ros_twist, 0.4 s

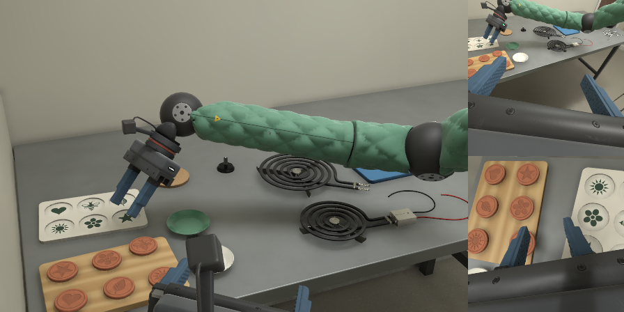R 933 -102 83, 23 65 -72, 94 -33 0, 50. L 496 228 317, 30 -91 -28, -95 -29 -10, 110. Camera 286 618 702, 43 -77 -47, -87 -49 1

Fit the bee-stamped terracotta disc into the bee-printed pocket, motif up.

right_twist: {linear: {x: -0.132, y: -0.006, z: -0.010}, angular: {x: 0.00, y: 0.00, z: 0.00}}
right_gripper: {position: 0.075}
left_twist: {linear: {x: -0.003, y: 0.000, z: 0.002}, angular: {x: 0.00, y: 0.00, z: 0.00}}
left_gripper: {position: 0.110}
